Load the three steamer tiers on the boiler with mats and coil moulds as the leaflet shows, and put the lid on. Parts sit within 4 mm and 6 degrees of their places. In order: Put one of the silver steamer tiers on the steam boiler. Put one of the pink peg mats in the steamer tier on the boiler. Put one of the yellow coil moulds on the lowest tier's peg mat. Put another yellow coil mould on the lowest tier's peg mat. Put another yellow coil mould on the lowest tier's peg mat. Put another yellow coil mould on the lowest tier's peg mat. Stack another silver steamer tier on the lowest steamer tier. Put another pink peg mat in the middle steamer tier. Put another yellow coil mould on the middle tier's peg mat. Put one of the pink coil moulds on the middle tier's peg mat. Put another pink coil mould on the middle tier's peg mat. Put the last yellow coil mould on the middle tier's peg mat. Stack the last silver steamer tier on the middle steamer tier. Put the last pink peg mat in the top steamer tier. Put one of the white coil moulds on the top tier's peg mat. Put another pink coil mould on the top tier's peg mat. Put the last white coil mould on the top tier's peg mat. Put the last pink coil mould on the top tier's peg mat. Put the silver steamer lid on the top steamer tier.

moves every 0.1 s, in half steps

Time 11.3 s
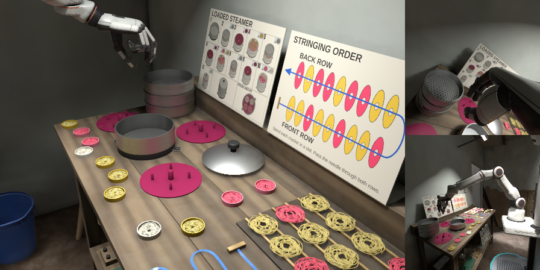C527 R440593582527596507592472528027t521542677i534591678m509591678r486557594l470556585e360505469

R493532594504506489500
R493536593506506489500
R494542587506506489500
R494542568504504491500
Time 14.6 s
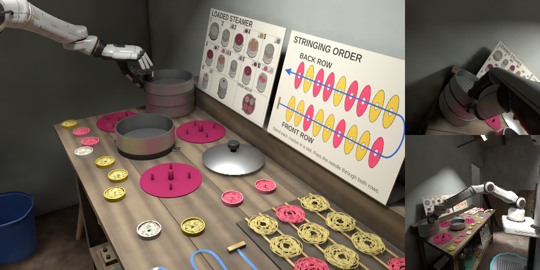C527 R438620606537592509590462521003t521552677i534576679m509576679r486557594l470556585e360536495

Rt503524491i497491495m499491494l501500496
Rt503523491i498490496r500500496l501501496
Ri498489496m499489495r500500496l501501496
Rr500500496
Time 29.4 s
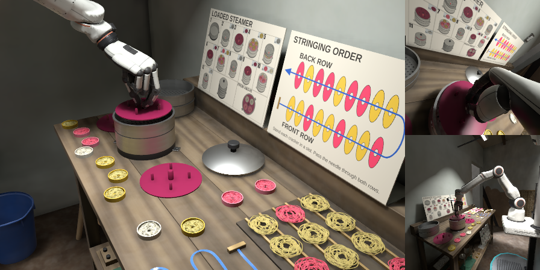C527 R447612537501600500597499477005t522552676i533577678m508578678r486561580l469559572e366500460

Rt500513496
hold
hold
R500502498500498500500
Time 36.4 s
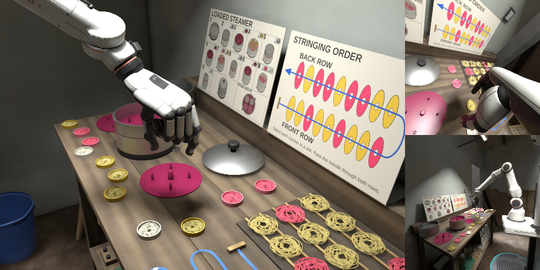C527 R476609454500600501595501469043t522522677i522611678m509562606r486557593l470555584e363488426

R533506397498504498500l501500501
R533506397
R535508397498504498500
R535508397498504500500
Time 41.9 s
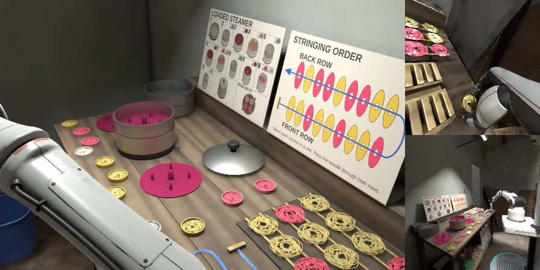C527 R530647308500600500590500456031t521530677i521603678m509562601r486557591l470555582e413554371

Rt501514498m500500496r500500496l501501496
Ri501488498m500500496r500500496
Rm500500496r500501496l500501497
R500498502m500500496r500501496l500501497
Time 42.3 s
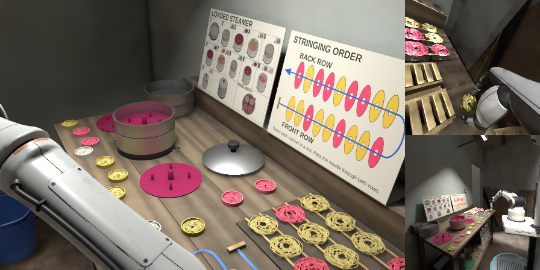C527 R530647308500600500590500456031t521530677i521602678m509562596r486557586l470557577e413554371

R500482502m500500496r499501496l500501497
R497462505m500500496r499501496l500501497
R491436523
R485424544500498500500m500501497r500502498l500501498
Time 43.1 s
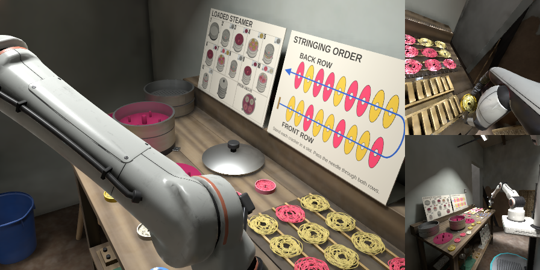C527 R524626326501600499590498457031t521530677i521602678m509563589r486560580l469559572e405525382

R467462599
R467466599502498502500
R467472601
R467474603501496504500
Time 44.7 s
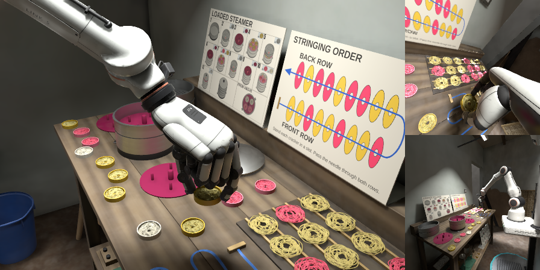C527 R495608414501600499593499463032t521530677i521602678m509564589r485561580l469559572e373491418

R466492607
R466492605
R466492605502498502500
R467492603
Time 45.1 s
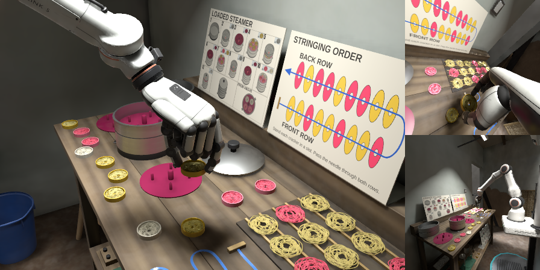C527 R489607434501600499593499464032t521530677i521602678m509564589r485561580l469559572e368489423

R466494605502496500500
R464496605
R465496603502498502500
R466496605502498502500
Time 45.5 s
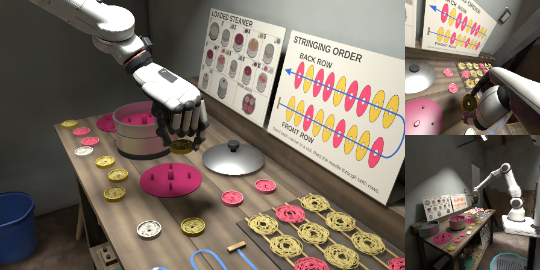C527 R480605459501600499594499466032t521530677i521602678m509564589r485561580l469559572e366489429

R466498605
R467498603502496502500
R467500603
R467500603
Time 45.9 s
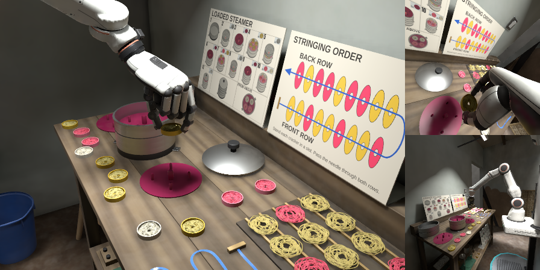C527 R473605482501600499594499467032t521530677i521602678m509564589r485561580l469559572e366491436

R467500601502498500500
R467500601502496500500
R465504601
R465504601
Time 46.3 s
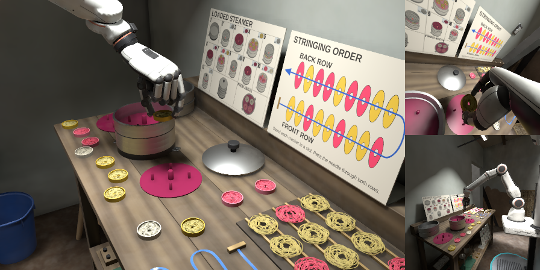C527 R466605502501600499595499468032t521530677i521602678m509564589r485561580l469559572e367494445

R467506599502496502500
R467506599
R467510599
R466512597502498500500
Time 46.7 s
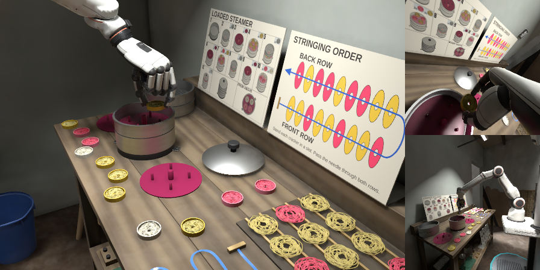C527 R458608527500600499595500470032t521530677i521602678m509564589r485561580l469559572e369500457

R468518596502496500500
R471522590
R477528571
R484532548502498500500
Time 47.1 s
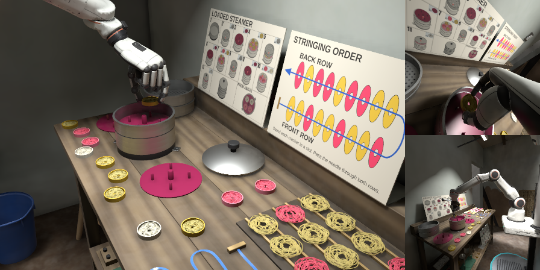C527 R451613547500600499596500471032t521530677i521602678m509564589r485561580l469559572e370509469

R491534525
R496532507
R498518498
R501504496
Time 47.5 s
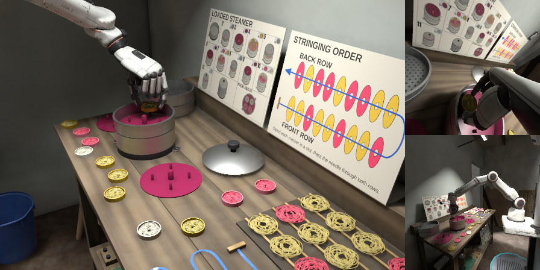C527 R450620550500600499596500472032t521530677i521602678m509564589r485561580l469559572e371512473

hold
hold
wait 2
R499498496
R500498492
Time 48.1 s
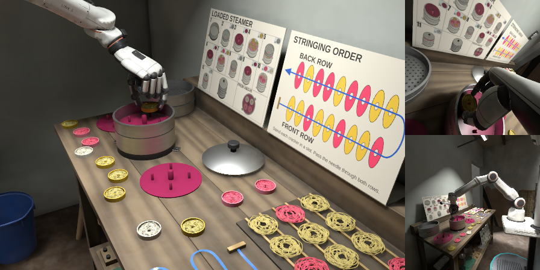C527 R450620550500600499596500472032t521530677i521602678m509564589r485561580l469559572e371512473

hold
hold
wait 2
R500500498
R502502498
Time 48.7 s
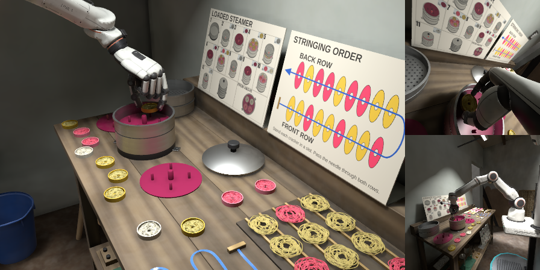C527 R450620550500600499596500472032t521530677i521602678m509564589r485561580l469559572e371512472

R500506498
R500508498
R498508498
R501508496
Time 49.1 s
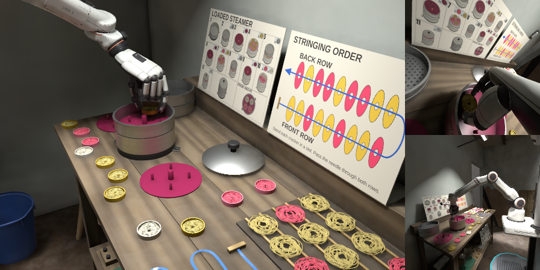C527 R451621550500600499596500472032t521530677i521602678m509564589r485561580l469559572e371512473

R501508496
R500508498
R498508498
R498508498
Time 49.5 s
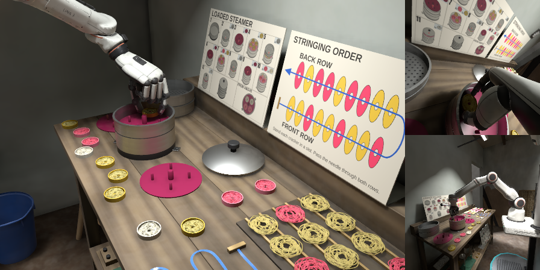C527 R451624550500600499596500472032t521530677i521602678m509564589r485561580l469559572e372513474

R498508498
R500506498t501508499i501493499
Rt500501500i500499500
Rt500499500i500501500
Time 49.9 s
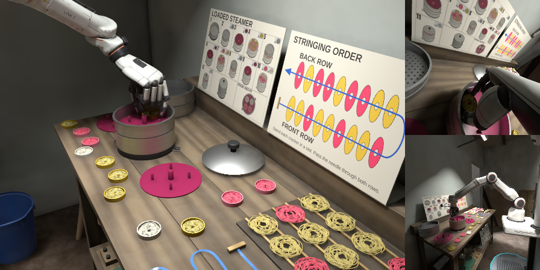C527 R451626550500600499596500472034t521529677i521604678m509564589r485561580l469559572e372514474

Rt500499500i500501500
Rt500498500i500502500
Rt500498500i500502500
Rt500495500i500504500m500499505r500498503l500499502
Rt500496500i500503500m500499508r501496505l500499505
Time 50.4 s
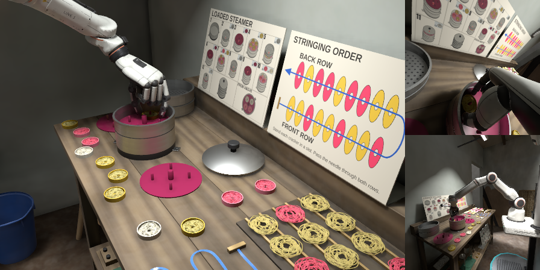C527 R451626550500600499596500472038t521526677i521607678m509564591r485560580l469559573e372514474

Rt500498500m500500508r500497509l501496506
Rm500500508r500500506l501498507
Rm500499507r500500504l500500504
Rm500499506r500500503l501500505
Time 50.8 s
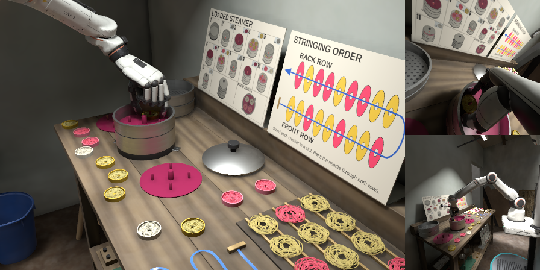C527 R451626550500600499596500472040t521524677i521608678m509563601r486558589l469556580e372514474

Rm500500503r500500503l501500502
Rm500500502r500500503l501500502
Rr500500503l500500501
R499492496
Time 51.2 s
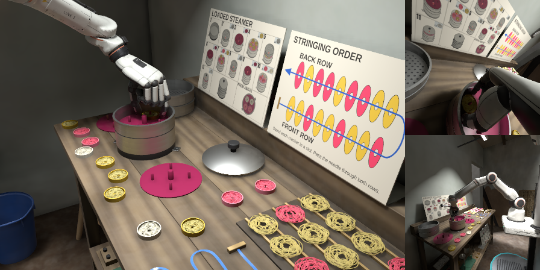C527 R451626550500600499596500472040t521524677i521609678m509562605r486557593l469556584e372514474

R499474496
R498458498t500498500i500502500
R500450498
R498454489
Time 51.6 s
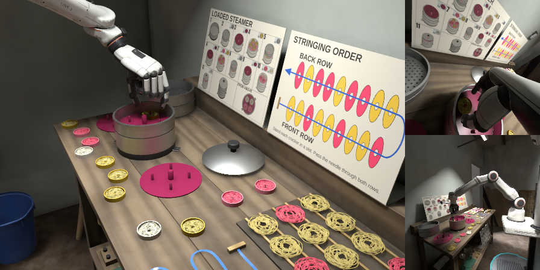C527 R450618550500600500596500472042t521523677i521610678m509562606r486557594l469556584e371511472

R492464470
R485476446500502500500
R477482424500504500500
R472488408500504500500
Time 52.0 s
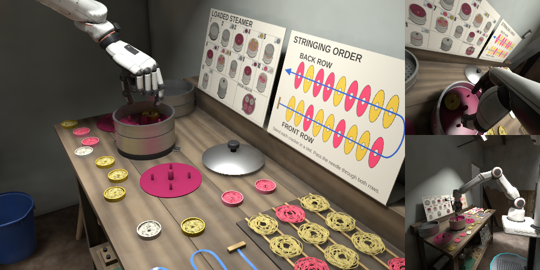C527 R447612537500600500596500470043t521522677i521611678m509562606r486557594l469556584e367503464

R470496400500504500500
R471502400498504500500
R471508400498506502500
R471516402
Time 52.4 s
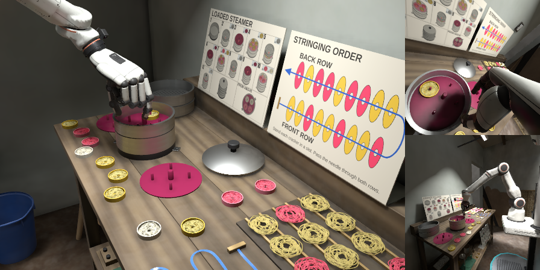C527 R440613515500600501595500468043t521522677i521611678m509562606r486557594l469556584e361493450

R471526404498504500500
R471536410498504500500
R475548415498504502500
R478562426500504502500
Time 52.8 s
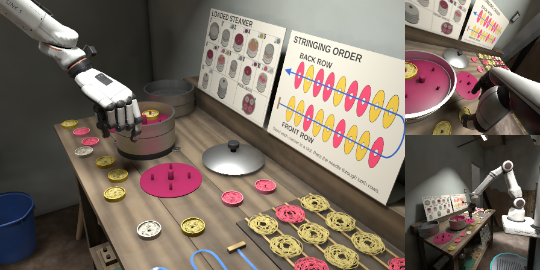C527 R435623496500600500594500465043t521522677i521611678m509562606r486557594l469556584e357489441

R483574443500504500500
R488574461
R494560480
R498542491
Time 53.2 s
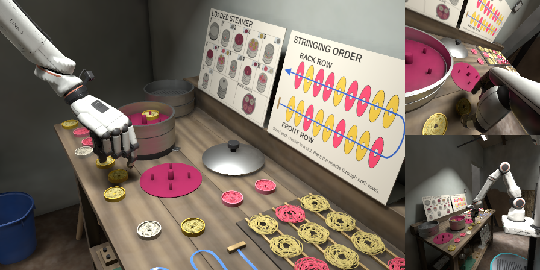C527 R433638489500600501593500464043t521522677i521611678m509562606r486557594l469556584e361492445

R498518498
R498504498
hold
hold
R499510496498500500500
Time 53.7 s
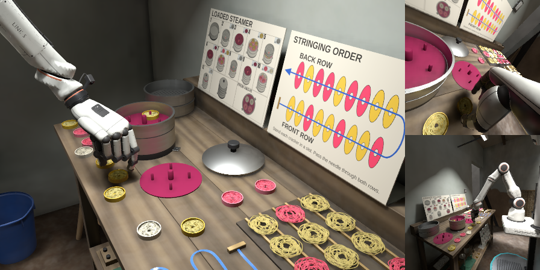C527 R432639489500600500593500464043t521522677i521611678m509562606r486557594l469556584e362493446

R499522496
R500528498
R500528498
R498522498
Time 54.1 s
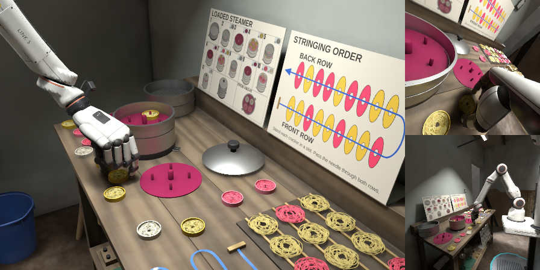C527 R432644489500600499593500464043t521522677i521611678m509562606r486557594l469556584e365495450

R498514498
R500506498
hold
Rt501500500
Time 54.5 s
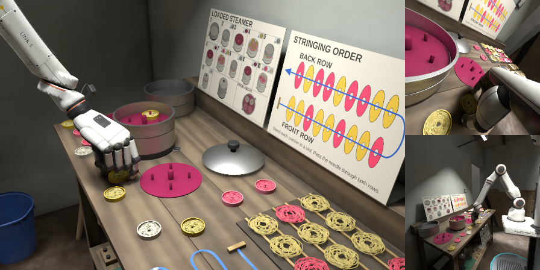C527 R432647489500600500593500464043t520522677i521611678m509562606r486557594l469556584e366496451

R498502498t501505500i500497500
Rt501510500i500492500
Rt501513500i501488500
Rt500503500i500499500
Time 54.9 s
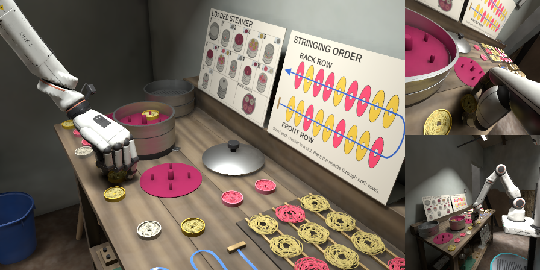C527 R432647489500600500593500464032t521528677i522602678m509562605r486557594l469556584e366496451

Rt501507498i501495499m500500498r500500498l501500499
Rt501512498i501491499m500499495r500500496l501501496
R500502498t501515498i501487498r500500496
Rt501512498m500500495r500500496l501501496
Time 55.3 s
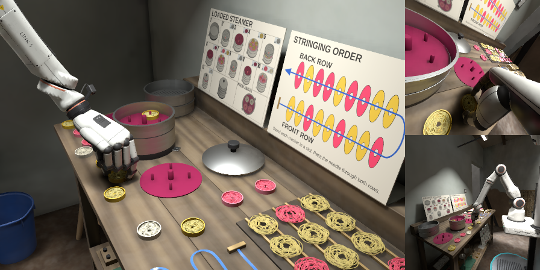C527 R432647489500600500593500464029t521531676i522602678m509561601r486557590l470557580e366496451

Rt501513498i501487498m500500495r500500496l501501497
Rr500500496l501501497
Rm500500496r500501496l500501497
R498500498i501488498m500500496r500501496l500501497
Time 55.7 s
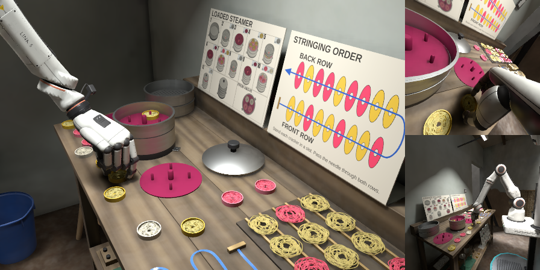C527 R432647489500600500593500464029t521531677i521601678m509561595r486558585l470558576e366496451

R498486498
R498466498m500501496r499501496l500501497
R500436500
R502418502
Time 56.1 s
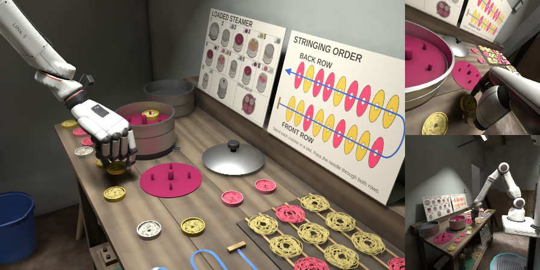C527 R433637489501600500593499464029t521531677i521601678m509562590r486559581l469559573e362493447

R503410513m500502498r500502499l500500499
R508410528500498502500
R516418550500496502500
R521432566500496502500
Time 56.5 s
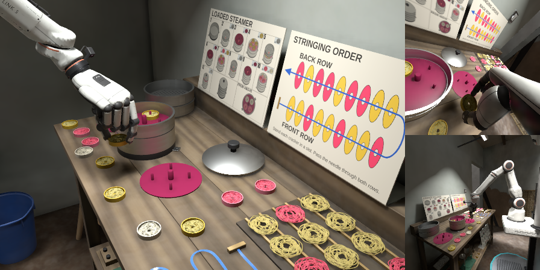C527 R434621495501600500594499465030t521531677i521601678m509564589r486560580l469559572e356489439

R525450579500494502500
R527466585500494500500
R529484590500494500500
R526500583502494500500
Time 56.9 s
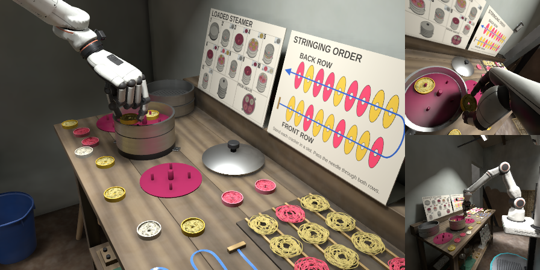C527 R440613514500600499595500469030t521531677i521601678m509564589r486560580l469559572e360492447

R522512564502494498500
R514518542502496498500
R506524520
R501526504
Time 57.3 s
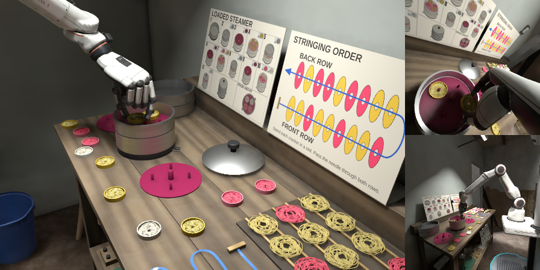C527 R443618525500600499596500472030t521531677i521601678m509564589r486560580l469559572e364497456

R501516496
R501504496
Rt500512498r499501499
hold
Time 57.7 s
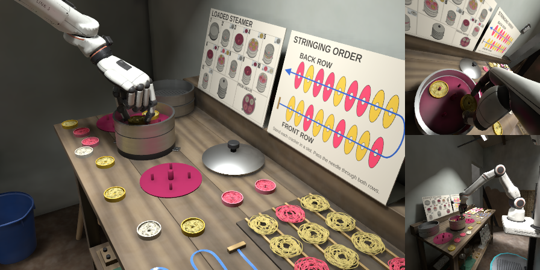C527 R444620524500600499596500472030t521531677i521601678m509564589r485561580l469559572e364498456

R498498498
R498502498
R498504500
R498508500
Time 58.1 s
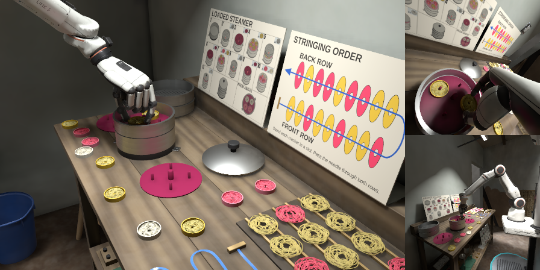C527 R443620525500600499596500472030t521531677i521601678m509564589r485561579l469559572e364498457

R498508498
R500508498
R500508498
R498508498
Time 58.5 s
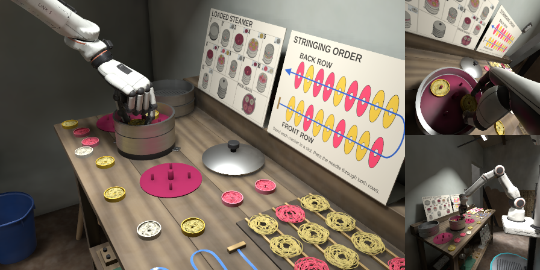C527 R443623525500600499596500472030t521531677i521601678m509564589r485561579l469559572e365499458

R499508496
R498506498
R500508498
R500508498
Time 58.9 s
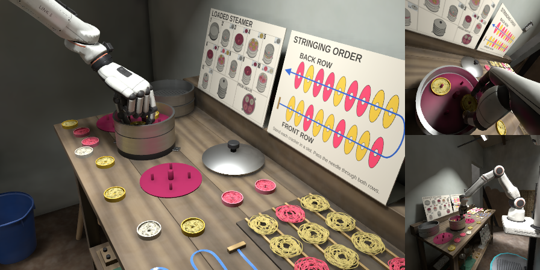C527 R443625525500600499596500472030t521531677i521601678m509564589r485561579l469559572e366499459

R500508498t500509498i501490498
Rt500503500i500497500
Rt500499500i500501500
Rt500499500i500501500
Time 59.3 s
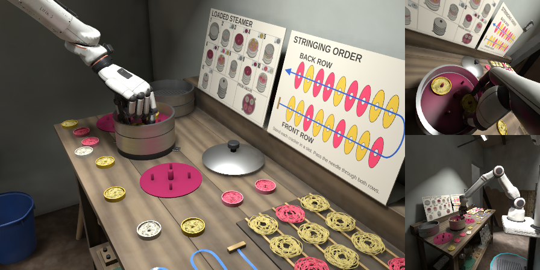C527 R443626525500600500596500472032t520530677i521603678m509564589r485561579l469559572e366500459

Rt500499500i500502500
Rt500498500i500502500
Rt500495500i500506500m500499503r500499502l500499502
Rt501495500m500499508
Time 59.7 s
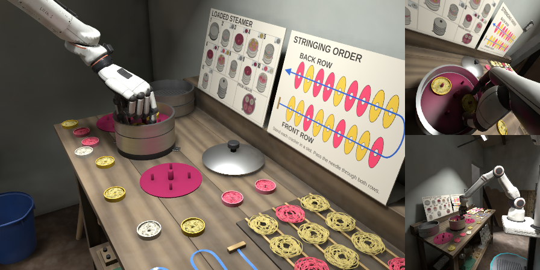C527 R443626525500600499596500472036t520527677i521606678m509564589r485561580l468559573e366500459

Ri501503500m500499508r500497508l501497507
Rm500500509r500498506l501499504
Rm500499508l501498507
Rm500499507r500500503l501499506
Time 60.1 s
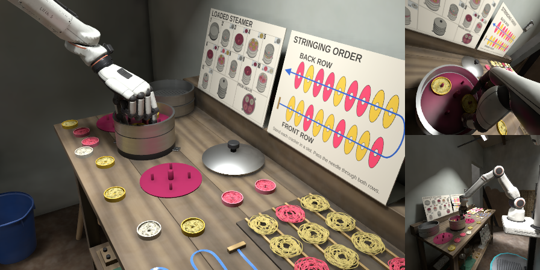C527 R443626525500600499596500472040t521524677i522609678m509562603r485558587l469556581e366500459

hold
Rr500500503
Rr500500503l501500501
R498496498r500500503l501500501
R498478498
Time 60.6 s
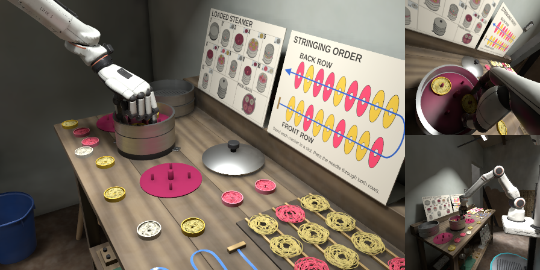C527 R443626525500600499596500472040t521524677i522609678m509562605r486558592l470555584e366500459

R498460498t500498500i500502500r500499502
R498446500500498500500
R493442503500496500500
R474452519500490500500
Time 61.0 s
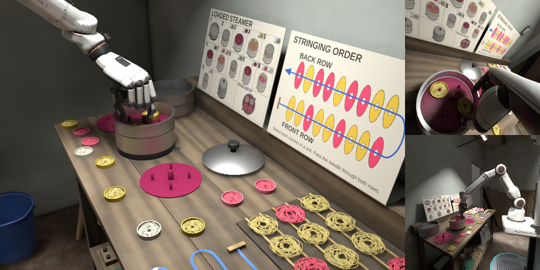C527 R443617525500600499596499473042t521523677i522611678m509562605r486557594l470555585e363496455

R450466537500484500500
R428480553500478500500
R418492561500476502500
R415502564500474502500
